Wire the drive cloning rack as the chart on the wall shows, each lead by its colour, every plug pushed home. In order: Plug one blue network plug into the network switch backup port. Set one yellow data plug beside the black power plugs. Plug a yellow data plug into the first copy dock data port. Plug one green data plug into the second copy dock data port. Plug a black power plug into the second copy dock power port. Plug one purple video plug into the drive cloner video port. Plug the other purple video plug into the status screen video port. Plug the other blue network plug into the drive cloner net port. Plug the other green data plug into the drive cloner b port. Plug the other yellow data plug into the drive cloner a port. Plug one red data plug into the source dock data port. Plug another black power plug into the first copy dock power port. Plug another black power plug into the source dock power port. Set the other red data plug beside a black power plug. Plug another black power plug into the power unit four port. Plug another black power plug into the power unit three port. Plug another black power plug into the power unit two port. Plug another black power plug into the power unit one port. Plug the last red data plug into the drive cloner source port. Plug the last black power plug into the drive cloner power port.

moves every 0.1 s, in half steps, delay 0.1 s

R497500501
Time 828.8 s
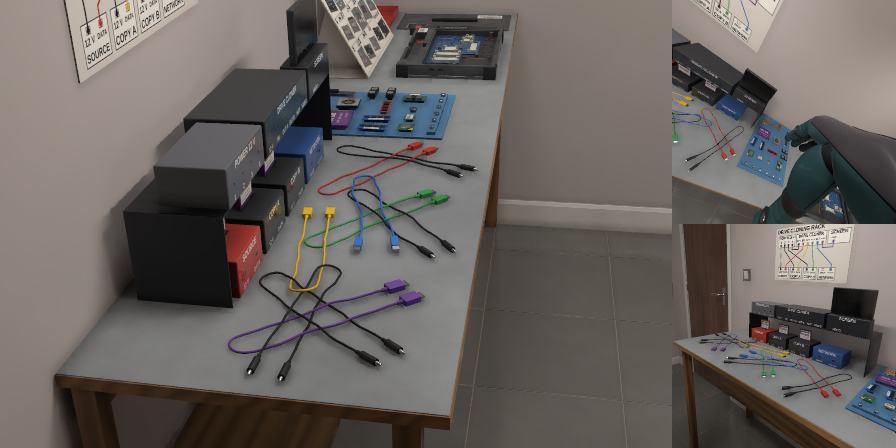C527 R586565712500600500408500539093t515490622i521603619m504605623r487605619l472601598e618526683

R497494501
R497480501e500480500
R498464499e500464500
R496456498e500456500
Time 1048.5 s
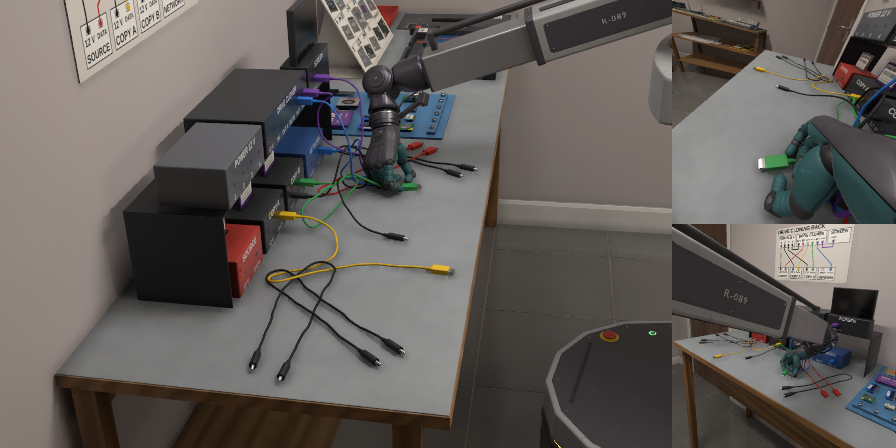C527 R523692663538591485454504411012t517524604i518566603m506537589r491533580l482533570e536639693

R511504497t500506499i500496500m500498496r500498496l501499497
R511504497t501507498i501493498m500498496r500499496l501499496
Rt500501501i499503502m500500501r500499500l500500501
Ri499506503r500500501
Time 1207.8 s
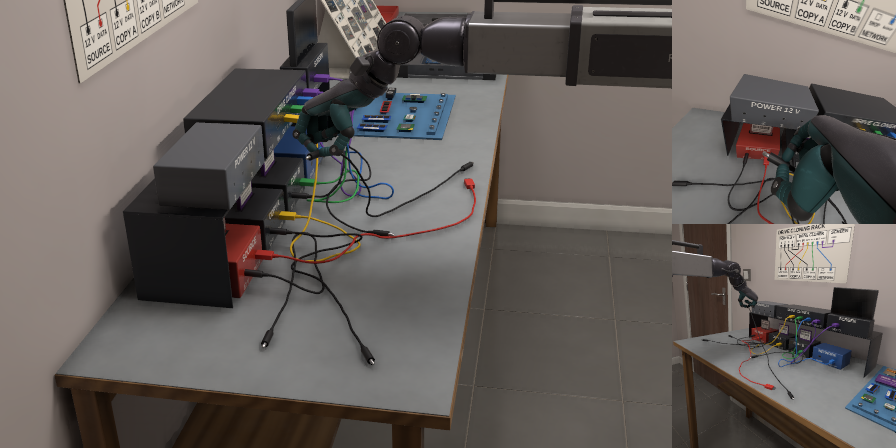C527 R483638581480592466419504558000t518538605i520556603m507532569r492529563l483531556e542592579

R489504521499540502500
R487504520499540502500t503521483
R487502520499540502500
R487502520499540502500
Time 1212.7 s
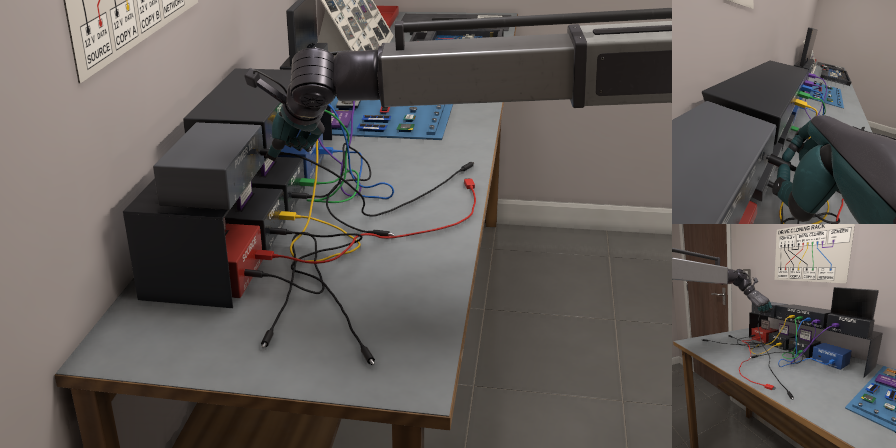C527 R463644599452588506521505598000t516538604i519557604m507532569r492529563l483531556e509599565

R489496503
R490500506
R490504506
R491506504
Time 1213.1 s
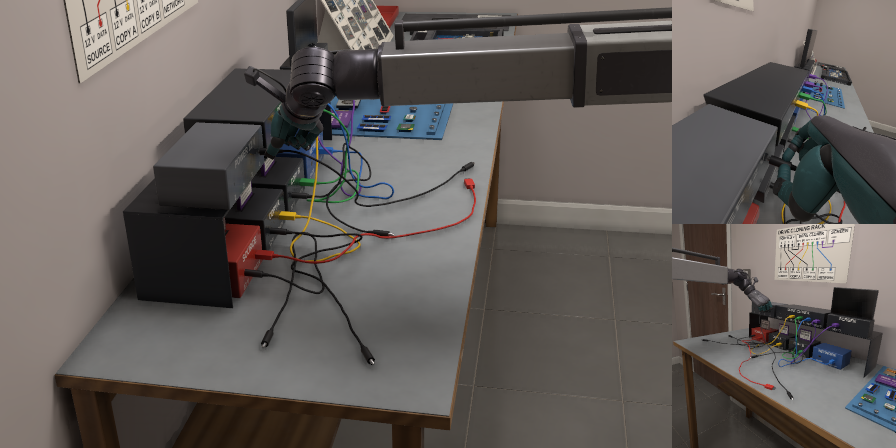C527 R462643599452587506521505598000t516538604i519557604m507532569r492529563l483531556e508598565

R489506503
R490504501
R489500503
R489498503500500500500
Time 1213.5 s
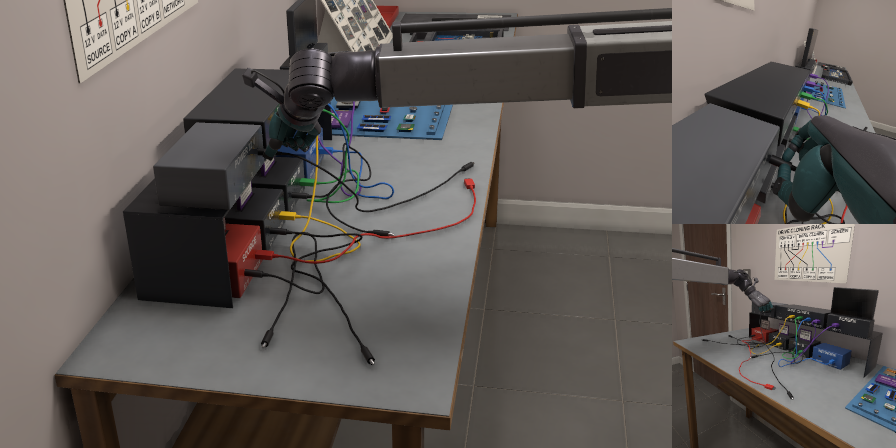C527 R461644599452587506521505598000t516539604i519557604m507532569r492529563l483531556e507599566

R486500504
hold
R486502504t505519487i505481485
hold
R495502502
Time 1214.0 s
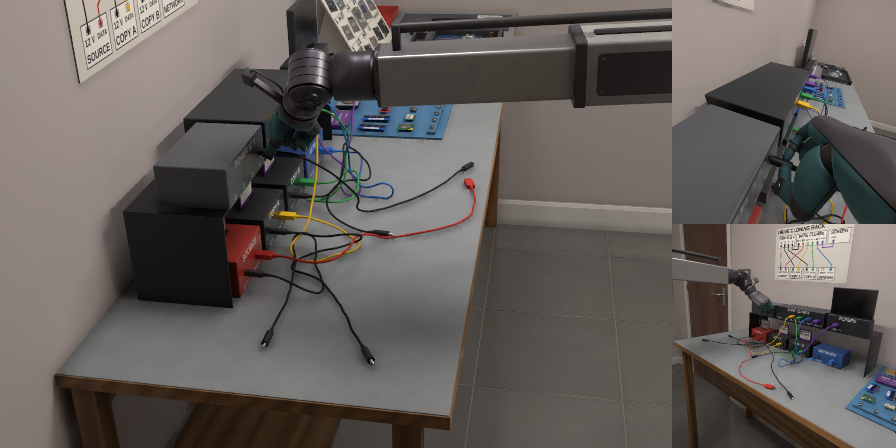C527 R461644599452587506521505598000t515539604i519557604m507532569r492529563l483531556e507599566

R502502501
R503502499
hold
Rt503518487i504483486
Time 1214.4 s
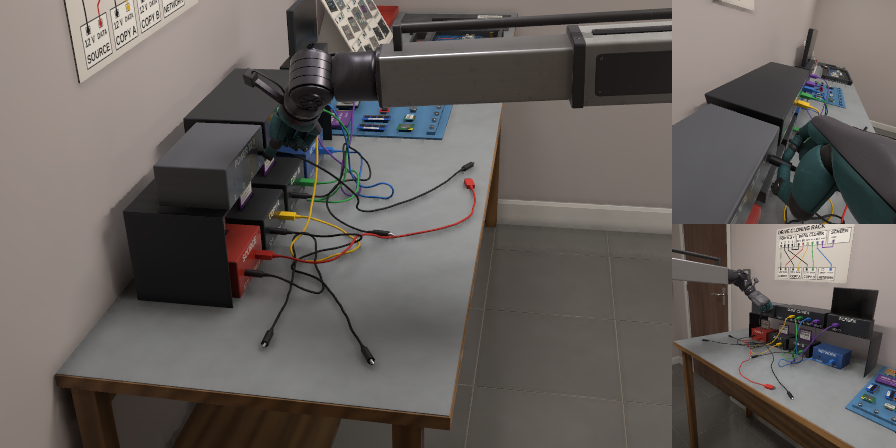C527 R461644599452587506521505598000t516538604i519557604m507532569r492529563l483531556e508599565

Rt503519486i504482486
Rt503515489i504485489
Rt501506497i501495497r500500499
Rt500499500i500501500r500499500l500500499
Rr499500500l499500500
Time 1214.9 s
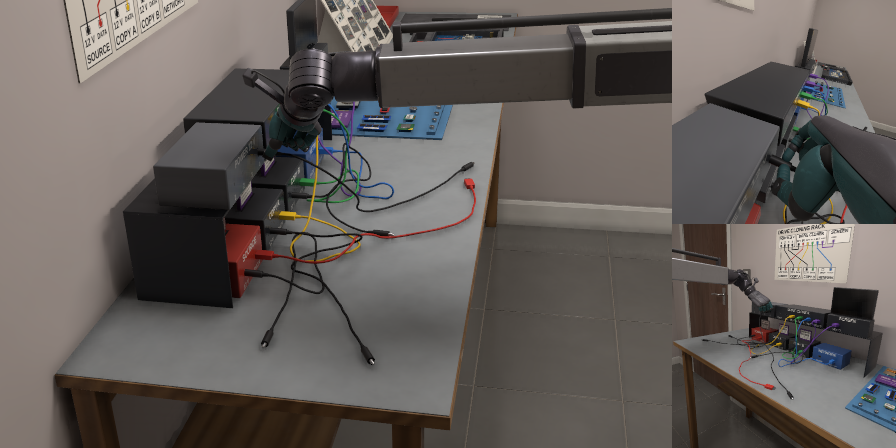C527 R461644599452587506521505598000t516538604i519557604m507532569r492529563l483531556e508599565

Rt500499500i500501500r500501500l500500501
Rt500498500i500501500r500501500l500500501
Rt500496501i499503501l501500500
Rt500493500i498507501m500501505r500500503l500500502
Rt501495501i498508501m500501511r500499506l501499506
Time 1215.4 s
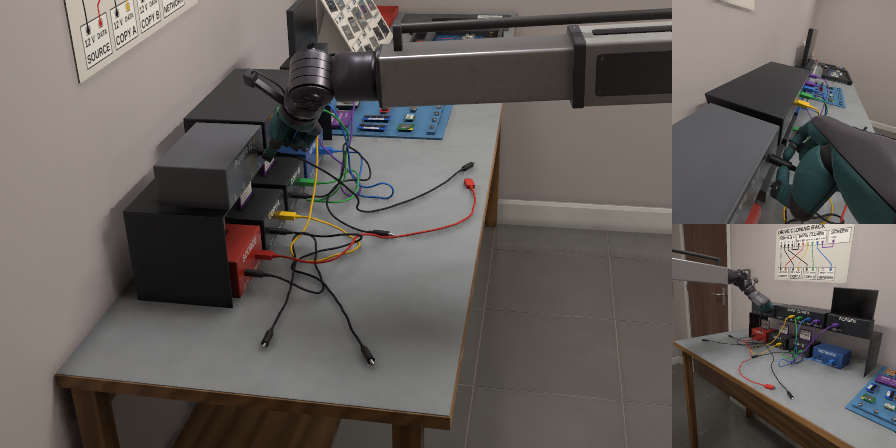C527 R461644599452587506521505598000t516536604i519559604m507532569r492529564l482531556e508599565

Rt501497499m500501507r499501510l500500510
R503498504i500501500m499502510l500501510
R509490500m499502507r499502506
R518480496i500498500m499502507l500501505
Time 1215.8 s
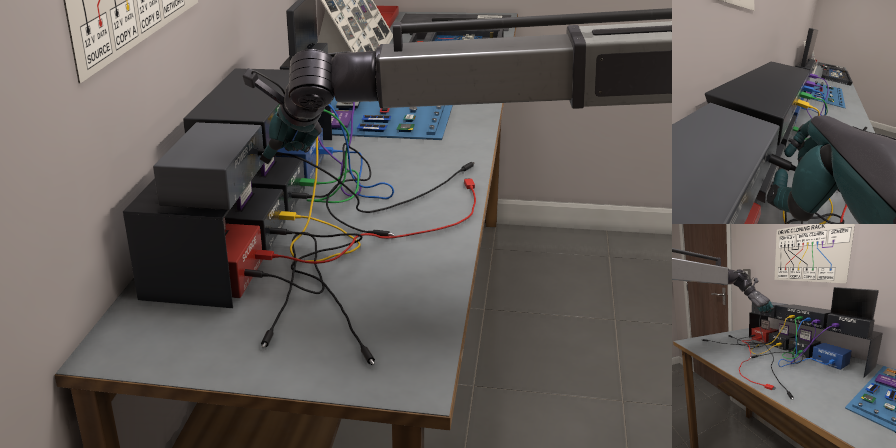C527 R462644599452587506521505598004t517531604i518567605m507533579r492530573l483531565e508599565

R532472492499500502500m500501503r500501503l500501502
R544468490m500501503l500501502
R556474489i500499499m500501502l500501502
R560482489502502501500
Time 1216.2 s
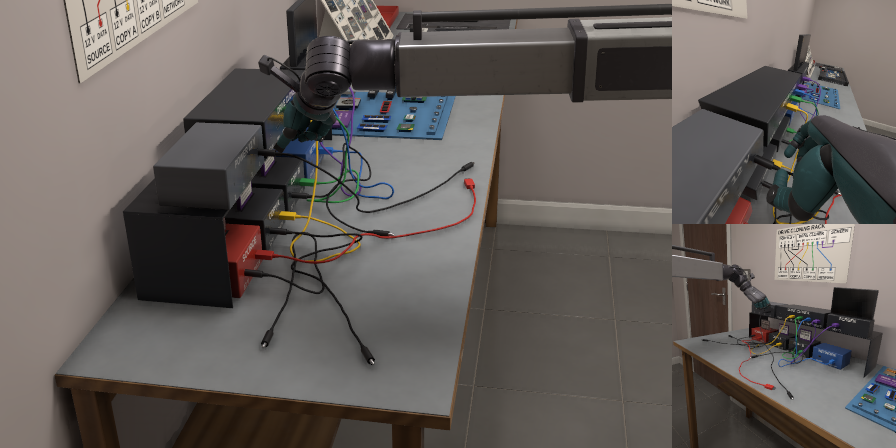C527 R469638597451587506521505598005t517530604i518565606m506535586r491531578l482532569e515594564

R553488490m500501501l500500502
R539492491
R520496497
R506500501
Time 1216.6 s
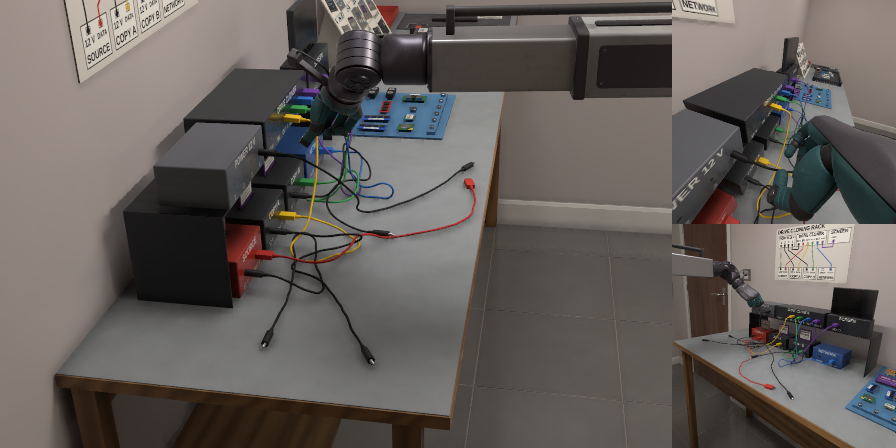C527 R479635594450587507521504598005t517531604i518565605m506536587r492531578l482532570e525592561

hold
hold
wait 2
R501500503 B501497500
B505488500
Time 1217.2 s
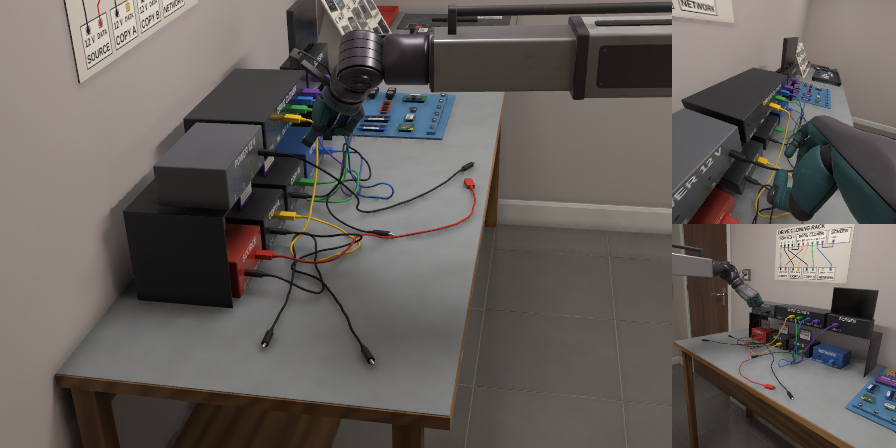C527 R479635594451587507522504598005t517531604i518565605m506536587r492531578l482532571e526592561

B511476500
B516464500
B520454500
B523447500
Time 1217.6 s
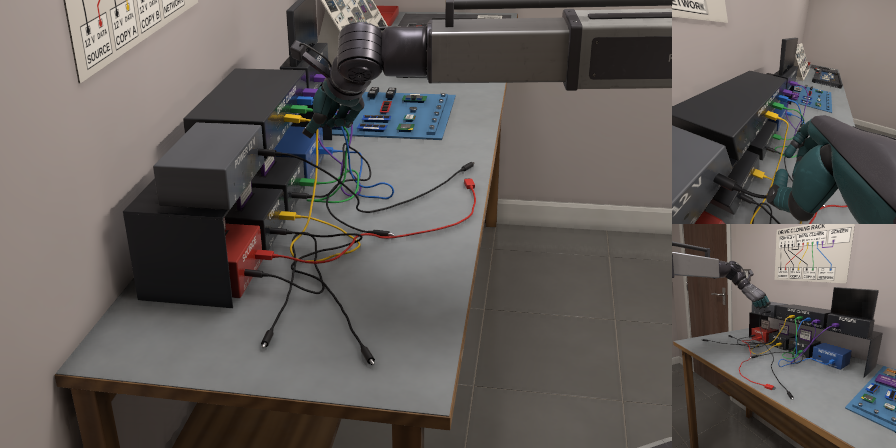C527 R479635604451587507522504598005t517531604i518565605m506536587r492531578l482532571e526592571

B525443500
B525443500
B523447500
B520454500
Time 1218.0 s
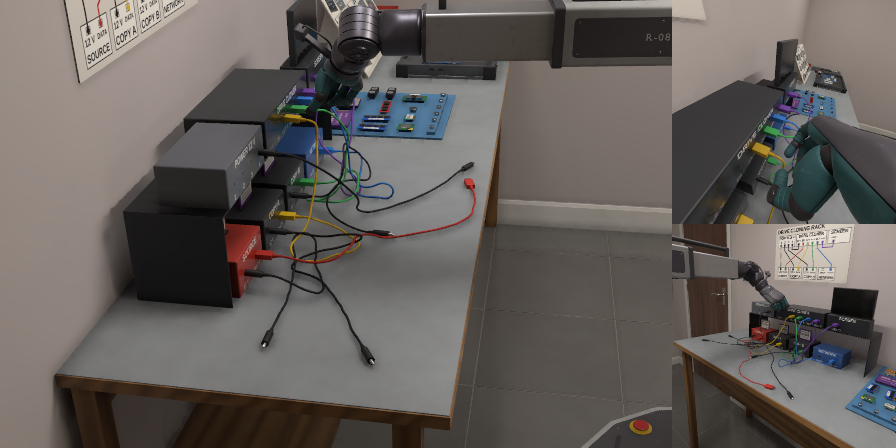C527 R480635630451587507522504598005t517531604i518565605m506536587r492531578l482532571e526592596

B516463500
B511475500
B505488500
hold
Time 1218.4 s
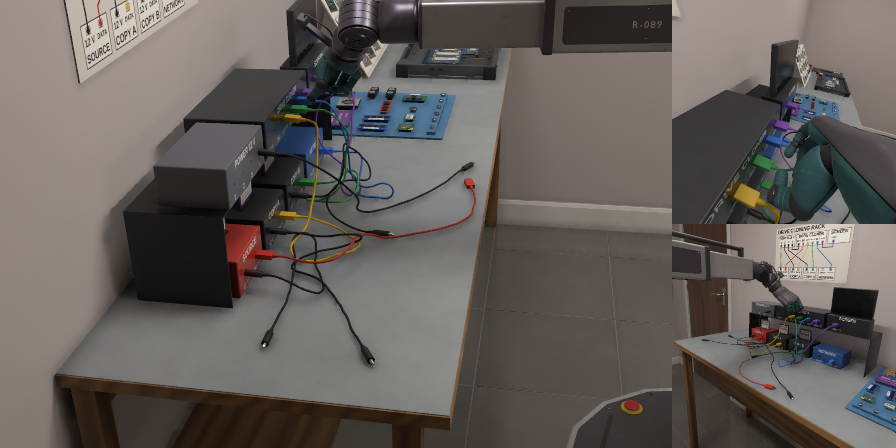C527 R480636648451587507522505598005t517531604i518565605m506536587r492531578l482532571e526592613

hold
hold
hold
R511500501500496500500t500498500i500502500
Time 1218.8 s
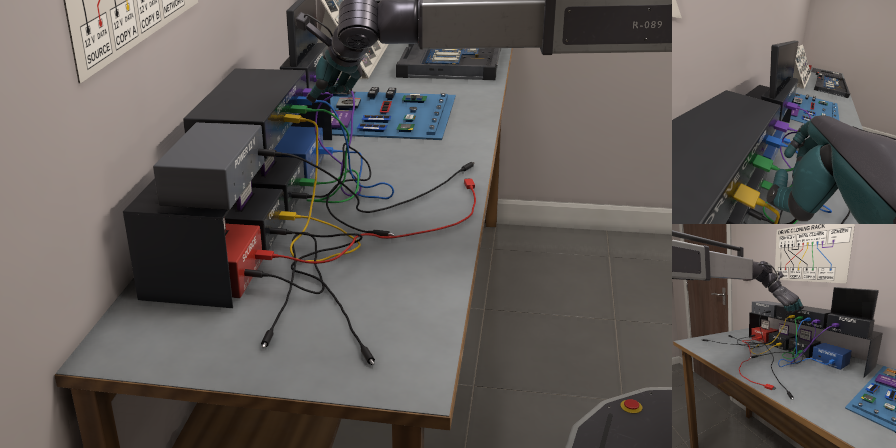C527 R480635648451587507522504598005t517531604i518565605m506536587r492531578l482532571e526592614

R522500498500490500500t500496500i499504500
R526502494499482497500
R525506491499476497500
R525510488499470497500
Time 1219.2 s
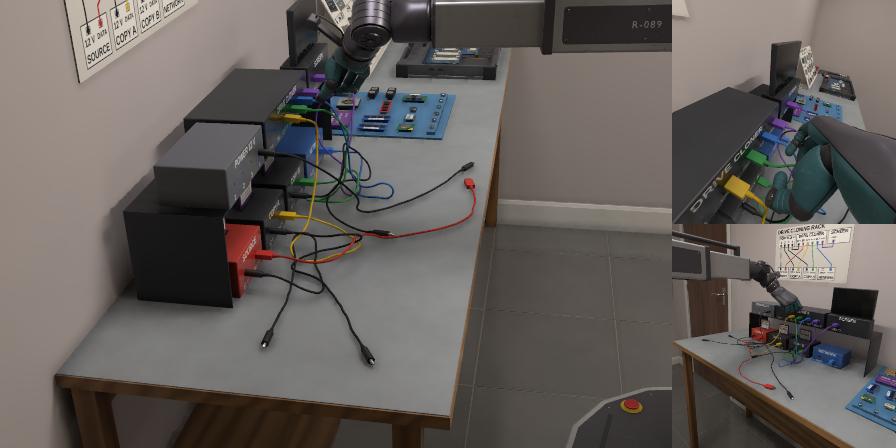C527 R483636647451587504515504599009t517527604i518568605m506536587r492531578l482532571e532592615

R524512486499466497500
R524514486499464497500
R524514486500462496500
R522514485500460496500
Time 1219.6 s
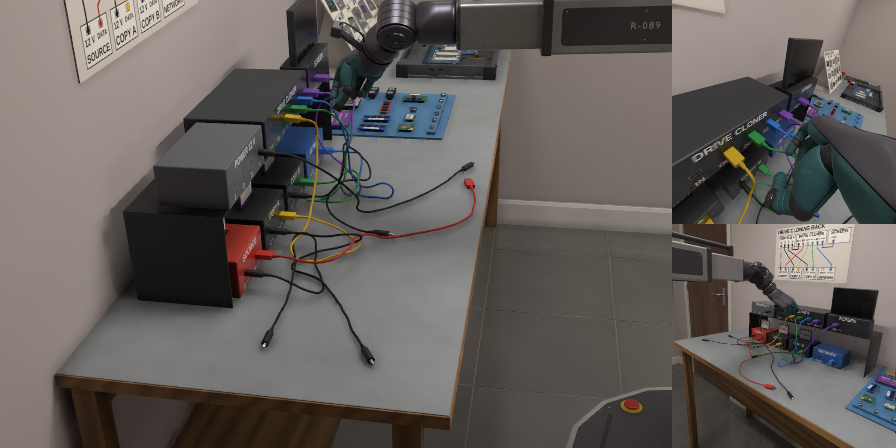C527 R489639642454588491488504599011t517527604i517569605m506536587r492531578l482532571e542594616

R521516482499460497500
R523516483499460497500
R524516486502462496500
R522514485502462496500
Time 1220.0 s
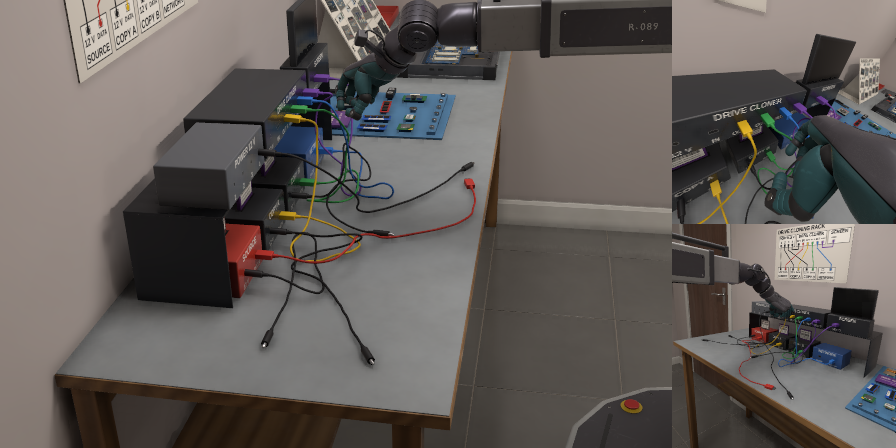C527 R494642638461590479460504591011t517527604i517569605m506536587r492531578l482532571e551596620

R522514485502460496500
R522514485502460496500
R523516483502460496500
R523516483502460496500
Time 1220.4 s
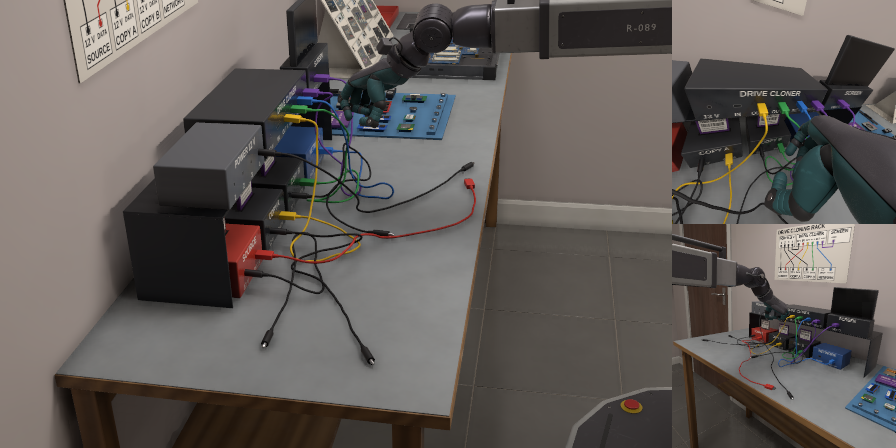C527 R498645634469591472438503579011t517527604i517569605m506536587r492531578l482532571e558598623

R520516484502460496500
R520516484501462498500
R521516482501462498500
R523514483504460497500
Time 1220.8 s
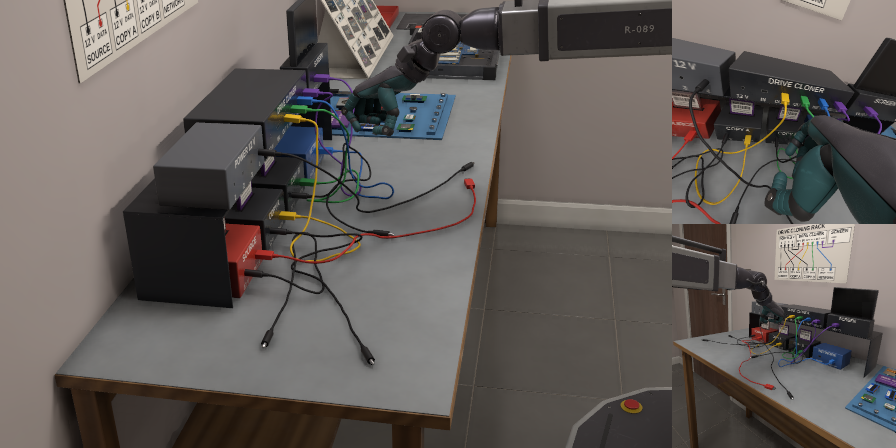C527 R504649629481592466417503556011t517527604i517569605m506536587r492531578l482532571e562600627

R520514484504460497500
R520516484504460497500
R520516484503460499500
R523516483503460499500
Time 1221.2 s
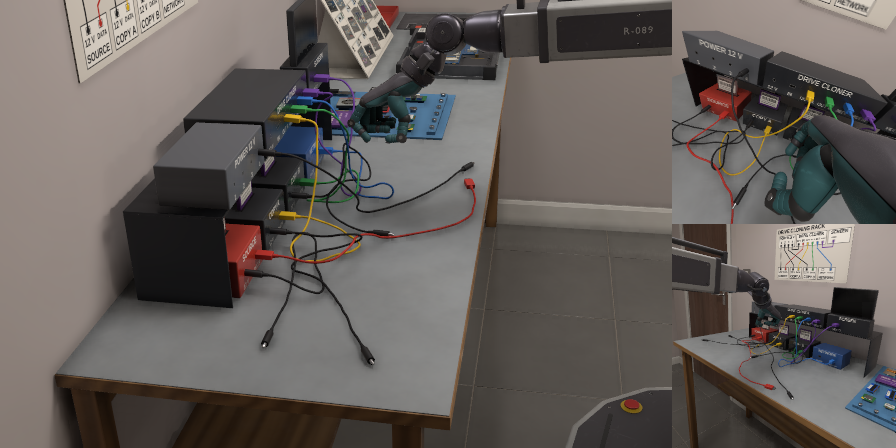C527 R509652625493594466404503529011t517527604i517569605m506536587r492531578l482532571e564602630

R523516483504460497500
R521514482504462497500
R520514484503462499500
R520516484503460499500
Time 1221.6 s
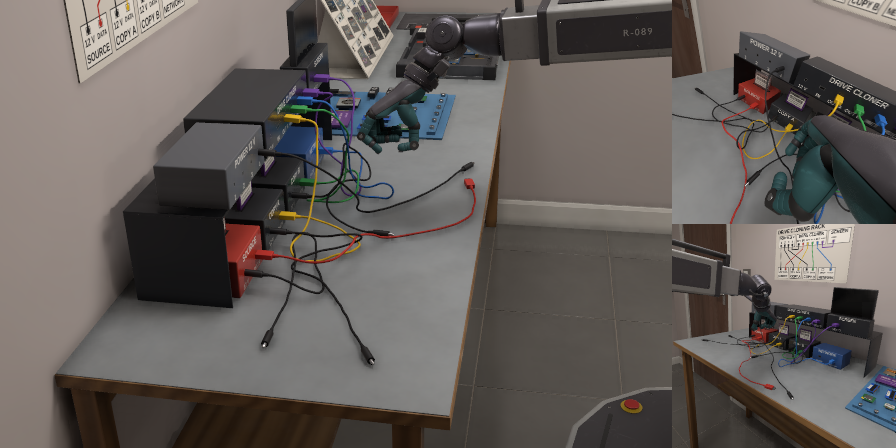C527 R514655622502595468400504505011t517527604i517569605m506536587r492531578l482532571e564604633

R521516482503460499500
R521516482503460499500
R521516482504462502500
R521514482504462502500
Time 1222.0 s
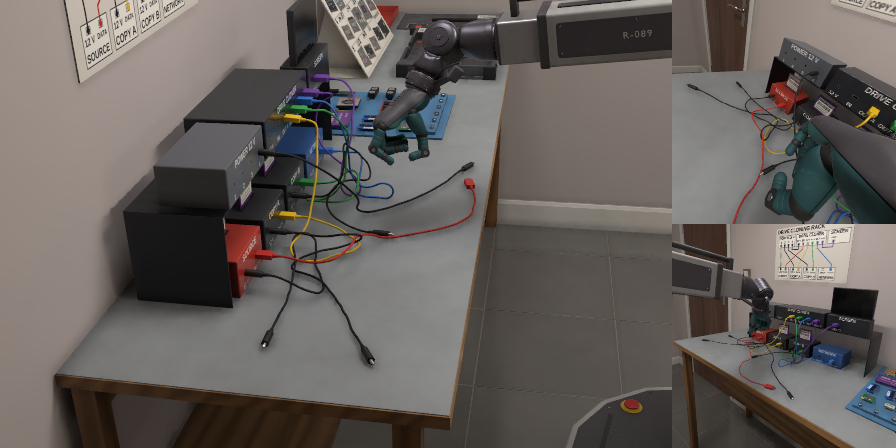C527 R519659617512596473404504473011t517527604i517569605m506536587r492531578l482532571e563607634

R521514482503460499500
R518516483503460499500
R520518484502462501500
R521522482504462502500
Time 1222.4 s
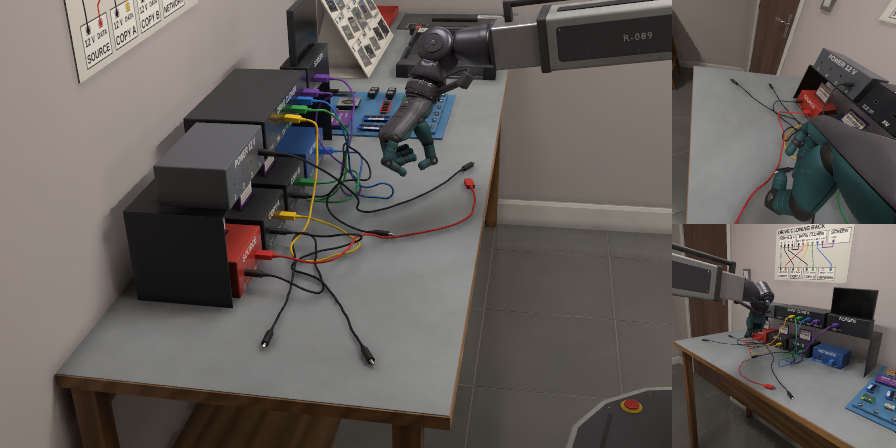C527 R523662614517596479414504450011t517527604i517569605m506536587r492531578l482532571e560609634

R518532483504462502500
R510562490502468501500
R496586498502474501500
R465582511500484500500
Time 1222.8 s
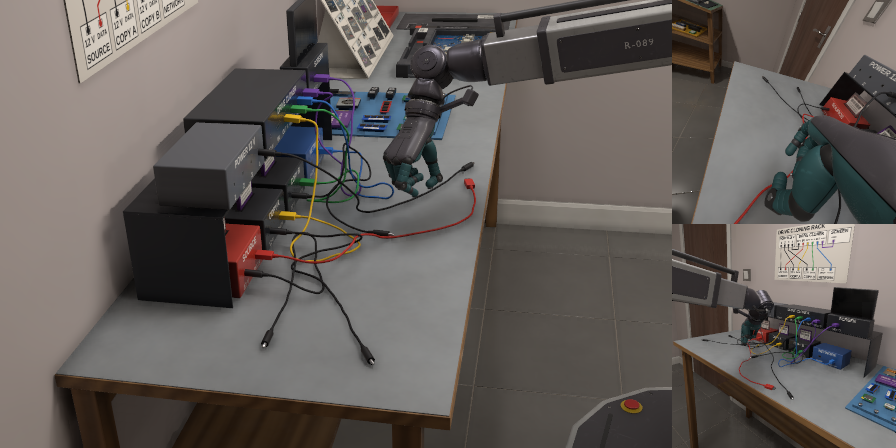C527 R527672610520597487431504427011t517527604i517569605m506536587r492531578l482532571e558615633

R435560524500492500500
R425536530
R431516527
R446506521
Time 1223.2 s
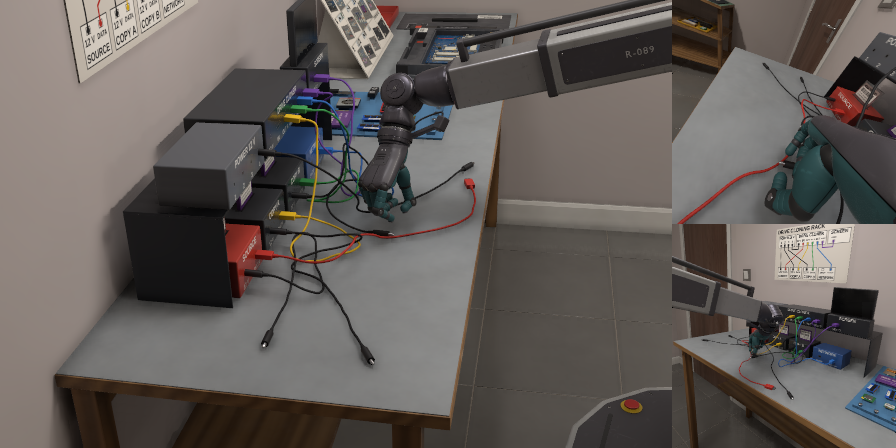C527 R515684614521597488436505423011t517527604i517569605m506536587r492531578l482532571e544627637

R460502515
R479500509
R493500505
hold
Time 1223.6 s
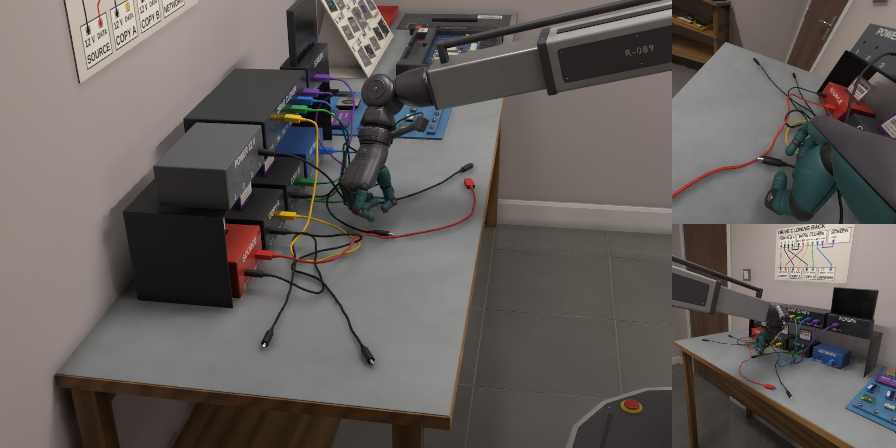C527 R508684617521597488436505424011t517527604i517569605m506536587r492531578l482532571e535628640

hold
hold
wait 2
R499504497497500496500
R499508493495500493500
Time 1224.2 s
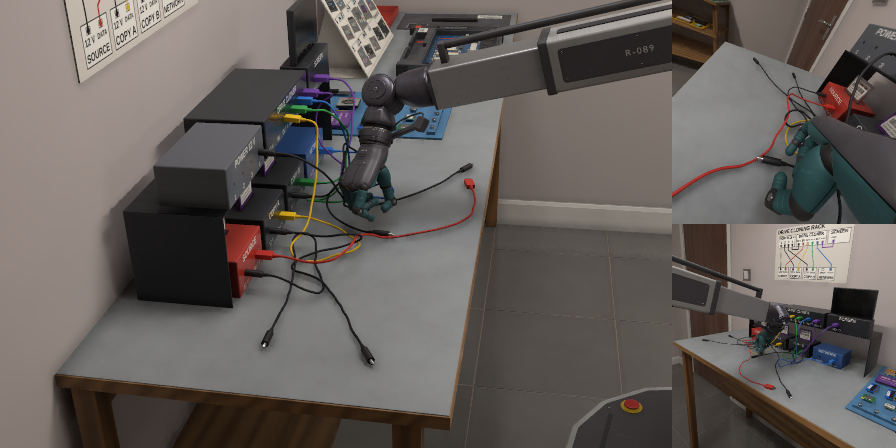C527 R508685617521597488436505424011t517527604i517569605m506536587r492531578l482532571e535628640

R497510489491500491500
R498514487491500491500
R499522488491500491500
R498528492493500492500
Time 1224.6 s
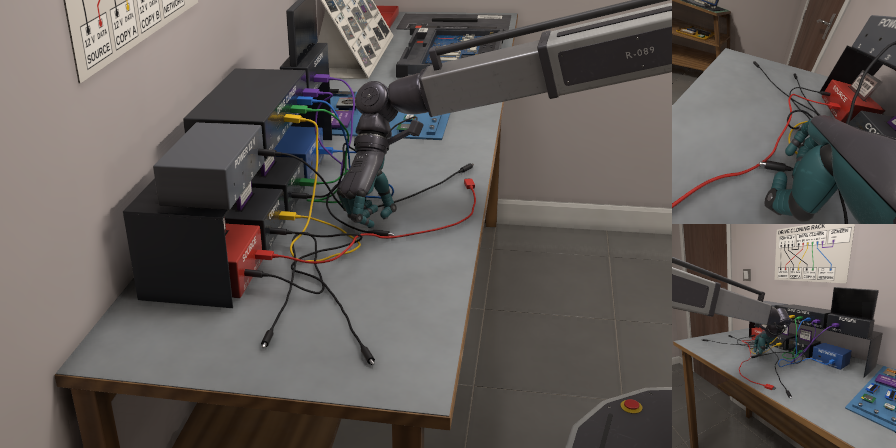C527 R508687614528595483436505423011t517527604i517569605m506536587r492531578l482532571e532631640

R497528496
R500522500
R502514501
hold
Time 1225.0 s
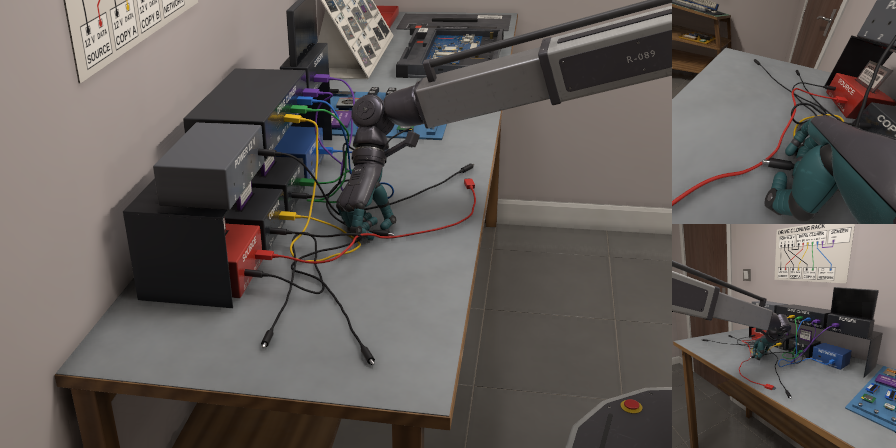C527 R507692613530593481436505423011t517527604i518568604m506536587r492531578l482532571e530637640

Ri500501501
Ri500501502
Ri500502502
R501504503t500504500i500498501
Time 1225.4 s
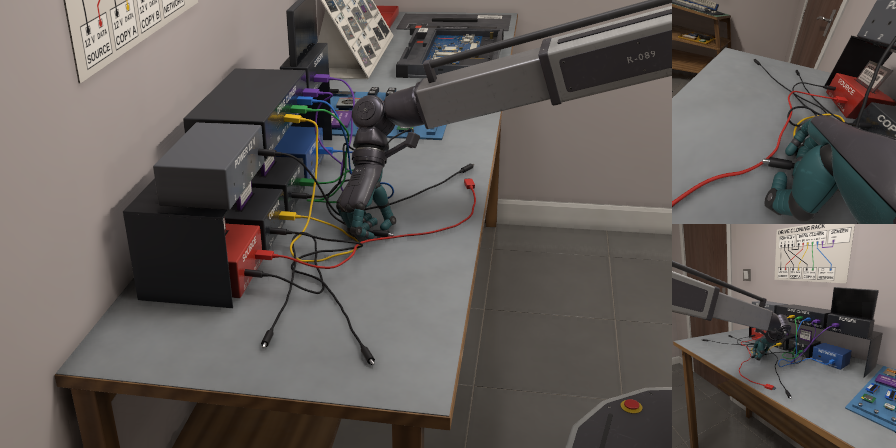C527 R507692613530593481436505423010t517527604i518568604m506536587r492531578l482532571e530637640

Rt500505500i500496501
R501506503
Rt500503500i500496500
Ri500496500
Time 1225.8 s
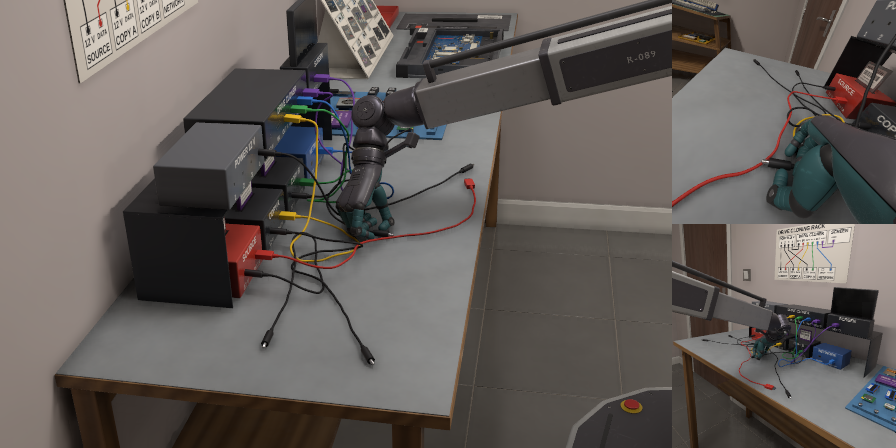C527 R507692613530593480436504423006t517531604i518567605m506536587r492531578l482532571e530637640

Ri500496500
Rt500502500i500496500
Rt500502500i500496500
Rt500503500i500496500
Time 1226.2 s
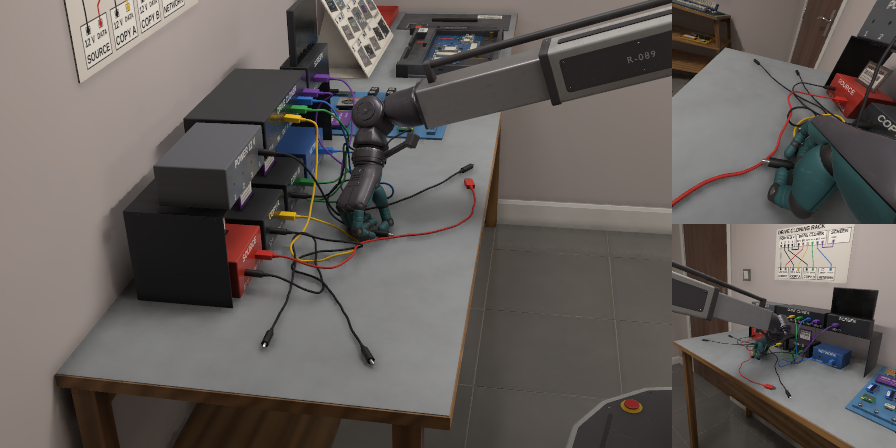C527 R507692613530593481436504423002t517533604i518563604m506536587r492531578l482532571e530638640

Rt500503500i500496500
Ri500496500
Rt500503500i501496500
Rt501503498i501496498m500500499r500500499
